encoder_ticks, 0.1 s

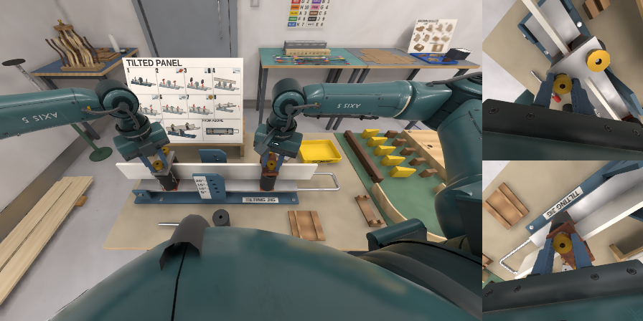R joints 91 53 -93 122 -91 87 107, 379 -187 180, 1 1 -100, 61 79 1, 29. L joints 99 36 -103 99 -85 81 -94, 468 142 179, 1 0 -100, 40 -92 0, 28. Torso joints 424. Base. Head -15 49. Camera 105 -20 549, 64 -17 -75, -26 -97 0
3078,2646,992,3439,1010,3041,3267,29,3169,2456,873,3179,1081,2965,977,28,424,0,0,2048,1878,2603

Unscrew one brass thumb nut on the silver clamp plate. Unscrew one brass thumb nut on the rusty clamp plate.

3075,2644,999,3442,1007,3049,2937,18,3170,2457,872,3182,1081,2961,1314,18,424,0,0,2048,1879,2602
